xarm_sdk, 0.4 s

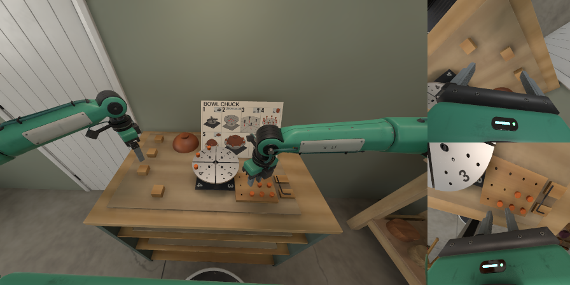R 456 -142 129, 1 1 -100, 48 -88 -1, 29. L 545 341 187, -1 0 -100, 70 71 0, 104. Base. Camera 139 3 604, 75 3 -66, 4 -100 0
right.set_servo_cartesian([456.3, -142.5, 128.9, -179.7, -0.8, 28.6])
right.set_gripper_position(222)
left.set_servo_cartesian([545.2, 341.3, 186.8, -179.8, -0.3, 135.6])
left.set_gripper_position(806)
base.move(0.0, 0.0, 0.0)

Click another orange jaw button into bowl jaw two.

right.set_servo_cartesian([452.5, -149.1, 82.7, -179.9, -0.4, 28.7])
left.set_servo_cartesian([545.9, 341.6, 186.3, -179.9, -0.4, 135.6])
base.move(0.0, 0.1, 0.0)
